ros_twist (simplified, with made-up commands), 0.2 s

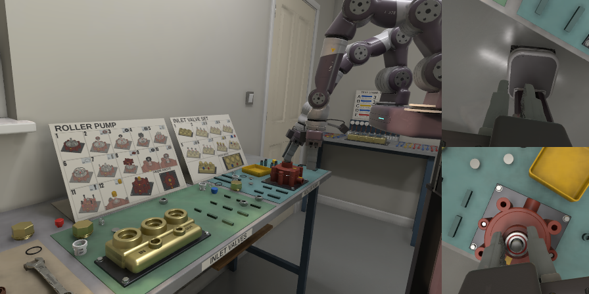R 450 -87 116, 37 7 -93, 22 -98 1, 31. L 362 157 151, 0 0 -100, -9 -100 0, 19. Base. Camera 429 1082 378, 26 -94 -20, -96 -27 5

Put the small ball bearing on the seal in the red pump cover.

right_twist: {linear: {x: -0.001, y: -0.001, z: -0.023}, angular: {x: 0.00, y: 0.00, z: 0.00}}
right_gripper: {position: 0.021}
left_twist: {linear: {x: 0.000, y: 0.000, z: 0.000}, angular: {x: 0.00, y: 0.00, z: 0.00}}
left_gripper: {position: 0.019}
cmd_vel: {linear: {x: 0.000, y: 0.000}, angular: {z: 0.00}}
